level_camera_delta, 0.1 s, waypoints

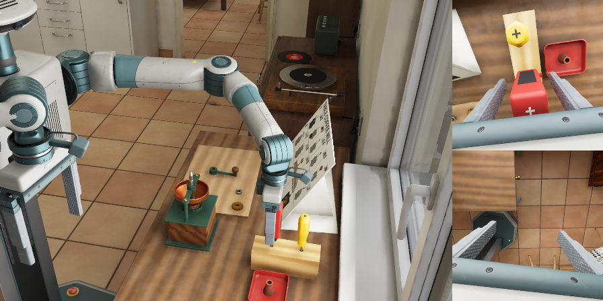R -308 620 693, 0 100 0, -36 0 -93, 128. L 137 944 1075, 2 100 0, -21 0 -98, 90. Base. Camera 1080, 0 54 84, 100 -1 0

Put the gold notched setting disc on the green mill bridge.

R500500500500500500500 L500497500500500500500 B500500500
